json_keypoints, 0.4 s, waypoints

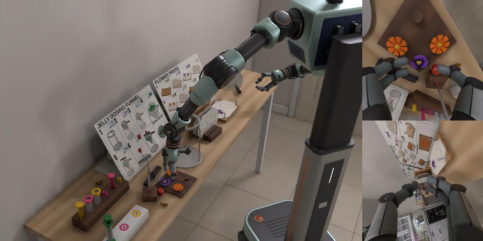R 485 17 148, 4 97 -25, -12 -24 -96, 16, tips 0 -17 146, 12 16 146, -12 16 147. L 38 704 62, -6 12 -99, -99 15 7, 52, tips 0 35 132, 12 -34 133, -12 -34 133. Base. Camera -1203 1132 1229, 77 -30 -56, -35 -93 1
{"right": {"points": [481.0, -99.0, 178.2, 487.4, 21.5, 165.4, 483.1, 12.8, 131.1], "thumb": [0.0, -16.8, 145.6], "index": [11.5, 16.1, 146.3], "middle": [-11.5, 16.0, 146.8]}, "left": {"points": [44.9, 689.6, 181.4, 2.5, 709.5, 65.1, 73.8, 698.8, 59.8], "thumb": [0.0, 35.3, 131.9], "index": [11.5, -34.0, 133.3], "middle": [-11.5, -34.1, 133.2]}, "base": [0.0, 0.0, 0.000]}

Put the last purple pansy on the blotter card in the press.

{"right": {"points": [481.1, -99.8, 177.1, 487.5, 20.8, 164.9, 483.2, 12.1, 130.1], "thumb": [0.0, -16.9, 145.6], "index": [11.5, 15.9, 146.3], "middle": [-11.5, 16.1, 146.7]}, "left": {"points": [48.5, 709.3, 187.2, 11.2, 719.5, 68.1, 82.2, 726.9, 67.9], "thumb": [0.0, 34.8, 131.4], "index": [11.5, -33.5, 133.6], "middle": [-11.5, -33.6, 133.6]}, "base": [-0.1, 0.3, 0.000]}
